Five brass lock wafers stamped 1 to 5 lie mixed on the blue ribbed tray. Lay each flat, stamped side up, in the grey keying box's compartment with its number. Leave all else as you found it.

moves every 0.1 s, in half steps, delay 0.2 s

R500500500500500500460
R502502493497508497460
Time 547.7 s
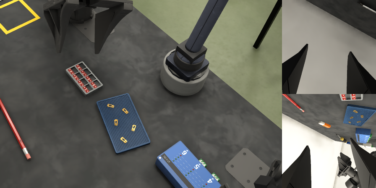C555 R479628355511564424581538544075 L526620267419548467553539425075

R508506483493518491460
R524506468493528483475
R549504451495534474500
R569514441500542465500
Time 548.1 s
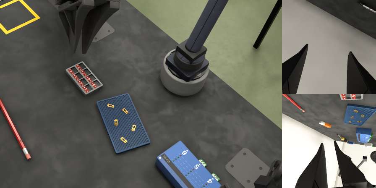C555 R480627354510563423583537541014 L526620267419548467553539425075

R582524436507552457500
R586524430507558450500
R589516423506564446500
R586512422502562449500
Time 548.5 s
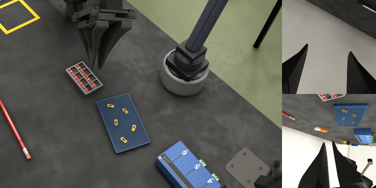C555 R490634349506569428592524531014 L526620267419548467553539425075

R579510426500554454500
R566504438496544462500
R549498453
R534492466
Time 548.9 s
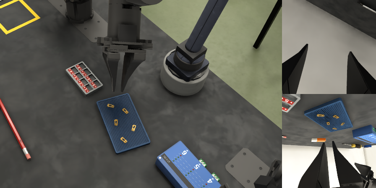C555 R500640342502573432599506510014 L526620267419548467553539425075

R525486472490514486500
R518482476
hold
hold
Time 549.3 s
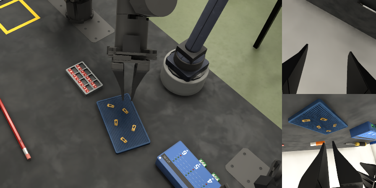C555 R503641340502573432600500502014 L526620267419548467553539425075

R507494479495498497500
R498514480498490501500
R486538473502486501500
R470562467509486504500
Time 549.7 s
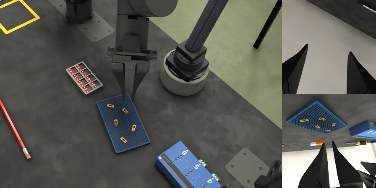C555 R503641339502573431600499502014 L526620267419548467553539425075

R463572471512490507500
R468568482514490506500
R485548490
R496524493
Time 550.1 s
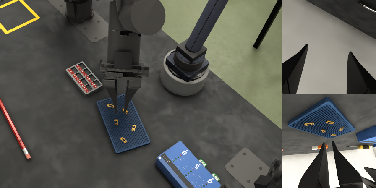C555 R498649335501576436600502503014 L526620267419548467553539425075

hold
hold
R498512501
R498512499500498500500
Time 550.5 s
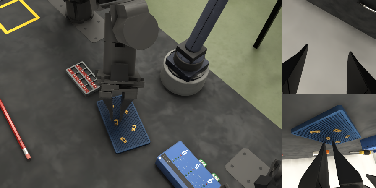C555 R498650334503577436600502506014 L526620267419548467553539425075

R499512496500500500500
R498516494
R499518496502500501500
R498518499
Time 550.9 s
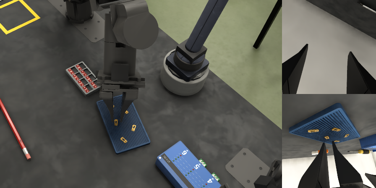C555 R498650333503576435600501507014 L526620267419548467553539425075

R498516499502500501500
R498514499
hold
R498510499
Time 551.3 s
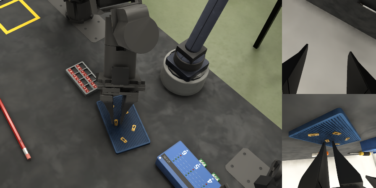C555 R498652333503577436600502507014 L526620267419548467553539425075

hold
R498508501502500499497
R498504501500500500500
R500500500500500500497
R499498498
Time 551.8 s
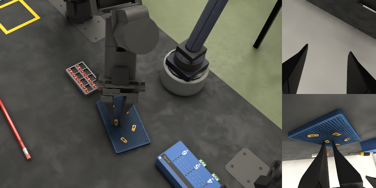C555 R498652333503577436600502507011 L526620267419548467553539425075

hold
hold
hold
hold
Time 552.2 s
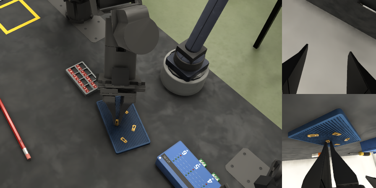C555 R498652333503577436600502507006 L526620267419548467553539425075

R500488508504492501500
R499478519511484501500
R495462533517472501500
R488448545523460502500
R475438553528450505500
R465440560533442507500
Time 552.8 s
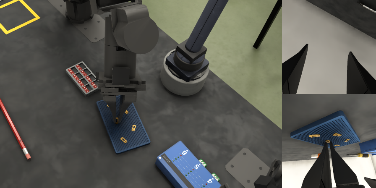C555 R498651335505580440599502512006 L526620267419548467553539425075

R453460569541434513500
R446482575549430519500
R449502579552428521500
R457514576551430519500
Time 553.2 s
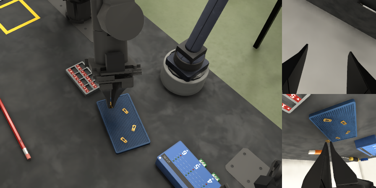C555 R493643340513586451595503531006 L526620267419548467553539425075

R469524567546436516500
R476524556539446512500
R484516540529460506500
R489508522
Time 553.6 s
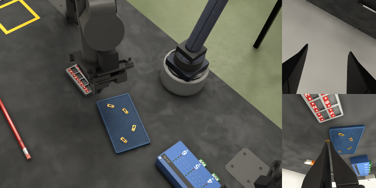C555 R486645348515595474582503556006 L526620267419548467553539425075

R494502508
R498498501506490498500
hold
hold
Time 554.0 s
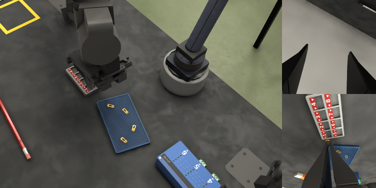C555 R485647353514598485575499566006 L526620267419548467553539425075

R503506497505490496500
R506514500507486496500
R507520502509484495500
R505520503
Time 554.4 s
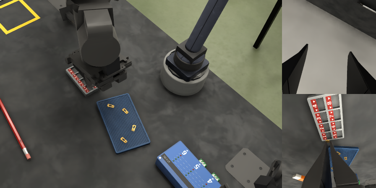C555 R485648353515598487573498568006 L526620267419548467553539425075

R504514501505490496500
hold
hold
R503508497501488498500
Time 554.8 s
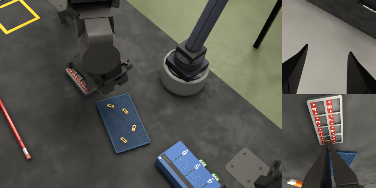C555 R485650354516598491570495571006 L526620267419548467553539425075

R505508496501484496500
R505508496501482496500
hold
R503506497
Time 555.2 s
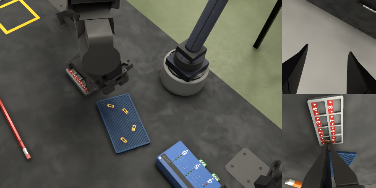C555 R485650354516598491568495573006 L526620267419548467553539425075

hold
hold
R503504497499494498500
R505502496499492496500
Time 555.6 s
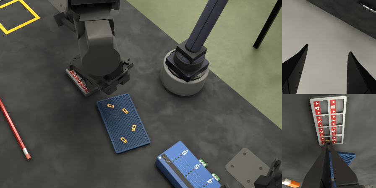C555 R485650354517598492565495576006 L526620267419548467553539425075

hold
hold
R503500497499498498507
R501500498500500500500
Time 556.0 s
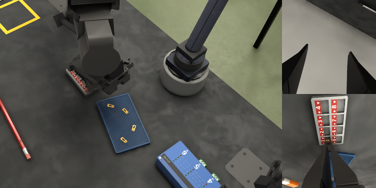C555 R486650354518598492563495577006 L526620267419548467553539425075

R501500498498502501500
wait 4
R505484495496496495500
R511468489493488490500
R523450473482478480500
R540432458470468469500
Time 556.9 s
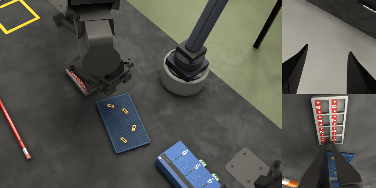C555 R486650354518598492563495577013 L526620267419548467553539425075

R553434446458456456500
R562450445453446445500
R559482450456444440500
R554510454462444438500
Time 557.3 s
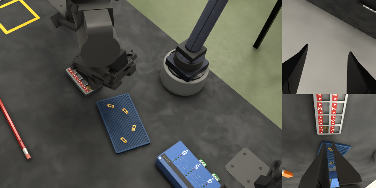C555 R490644351530594486554495584013 L526620267419548467553539425075

R543532467469452442500
R531540479478460450500
R524538483483470461500
R518528489486478471500
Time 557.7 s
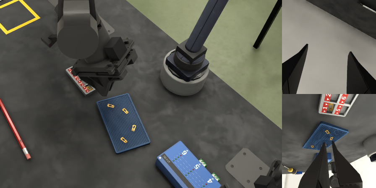C555 R494645346555582482535497594013 L526620267419548467553539425075

hold
hold
hold
hold
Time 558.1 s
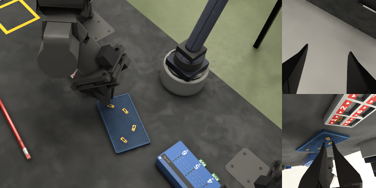C555 R496648344566574484526498597013 L526620267419548467553539425075

R508512498498494492500
R509514495498492492500
R511518495
R509518495498492494500
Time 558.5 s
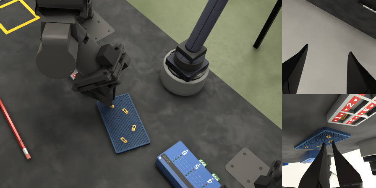C555 R497648344567572484524499597013 L526620267419548467553539425075

R507514496498494494500
R507512496
hold
hold
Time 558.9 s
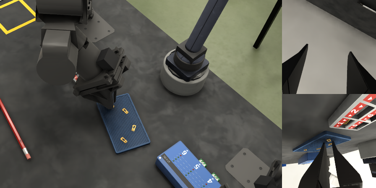C555 R498650343568572486522498598013 L526620267419548467553539425075

hold
hold
R503502497499498498497
R501498498500500500500
R501498498500500500497
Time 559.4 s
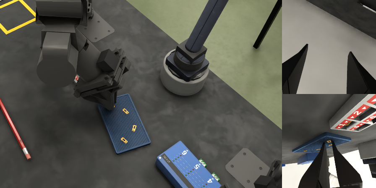C555 R498650343569571486521498598013 L526620267419548467553539425075

hold
R498500501500500500497
hold
hold
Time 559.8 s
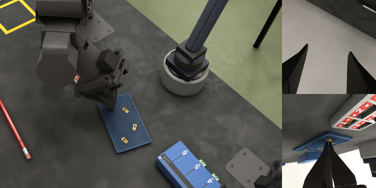C555 R498650343569571486521499598000 L526620267419548467553539425075

hold
R502498499500500500513
R503498497
hold
hold
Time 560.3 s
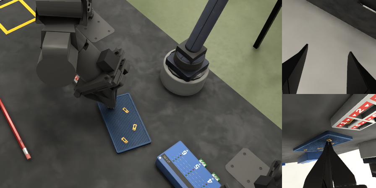C555 R498650343569571486521499598013 L526620267419548467553539425075

hold
hold
R498502499500500506500
R496506499499498511500
R498508501499496513500
R502506501
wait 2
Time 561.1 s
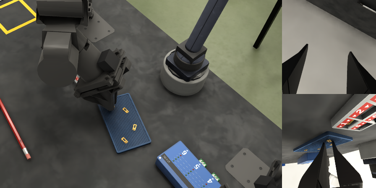C555 R498650343568572486520500598013 L526620267419548467553539425075

R500504500500498506500
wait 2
R501504502504502505500
R504504505
R504504505506504507500
hold
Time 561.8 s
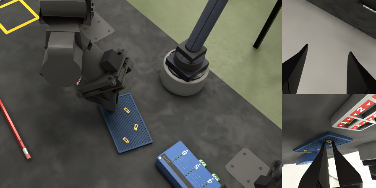C555 R499650343568573487519500598013 L526620267419548467553539425075

hold
hold
R501504504502500508500
R503504503500496508500
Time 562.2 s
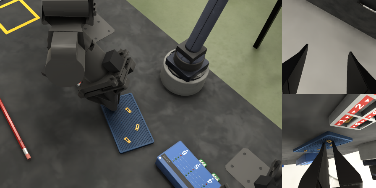C555 R499650343567573487520499598013 L526620267419548467553539425075

hold
hold
hold
hold
R500500500501500502497
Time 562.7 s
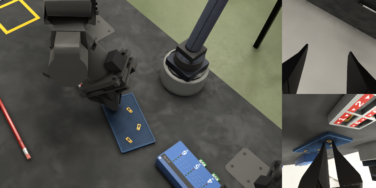C555 R500650343567573487519500598013 L526620267419548467553539425075

R501498498500500500500
R501498498498500501497
hold
R502498499500500500497
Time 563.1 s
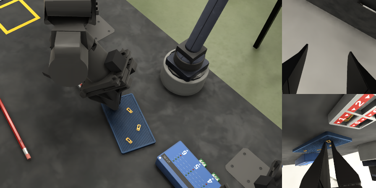C555 R500650343567573487519500598005 L526620267419548467553539425075

hold
hold
hold
R502500499500500500513
R501498498
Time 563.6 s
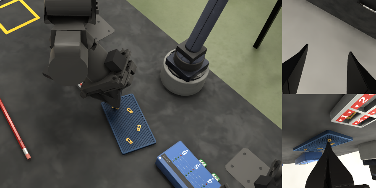C555 R500650343567573487519501598000 L526620267419548467553539425075

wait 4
R502504501506504498500
R504510505510506499500
R504512507512508499500
R504514507
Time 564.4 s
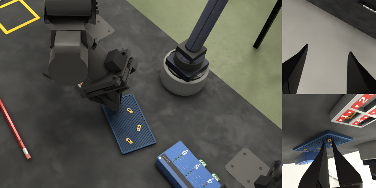C555 R500650343567573487519500598013 L526620267419548467553539425075

hold
hold
R503510503
R502508501504500499500
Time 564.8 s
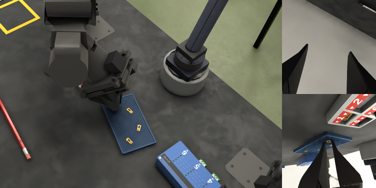C555 R500650343567573487522498598013 L526620267419548467553539425075

R502510501
R503510503
hold
R503512503
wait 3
R503510503
hold
hold
R502510501502498499500
R502508499500496500500
R502510499
R502510501
R502512501502496499500
hold
hold
R502504499500498500497
R503498497500500500500
R501498498500500500497
hold
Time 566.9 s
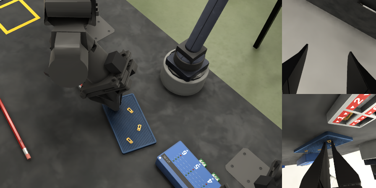C555 R500650343567573487521498598010 L526620267419548467553539425075

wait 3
R494486502504506505500
R487476504507512510500
R476462511509522518500
R464452520512530528500
